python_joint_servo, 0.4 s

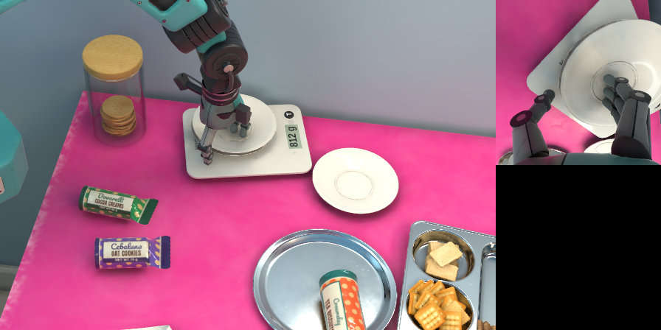R joints -67 57 92 -3 29 -41, 216 508 42, -3 6 -100, -34 94 7, 67, tips 0 -41 122, 19 40 123, 0 41 123, -19 41 123. Camera 987 -111 1090, -50 44 -74, 62 78 5
arm.servo_j([-1.172, 0.992, 1.605, -0.061, 0.498, -0.717])
arm.gripper.move(0.067)
arm.move_thumb(0.000, -0.041, 0.122)
arm.move_index(0.019, 0.040, 0.123)
arm.move_middle(0.000, 0.041, 0.123)
arm.move_ring(-0.019, 0.041, 0.123)

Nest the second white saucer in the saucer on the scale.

arm.servo_j([-1.151, 0.997, 1.600, -0.057, 0.505, -0.737])
arm.gripper.move(0.066)
arm.move_thumb(0.000, -0.042, 0.122)
arm.move_middle(0.000, 0.040, 0.123)
arm.move_ring(-0.019, 0.039, 0.123)
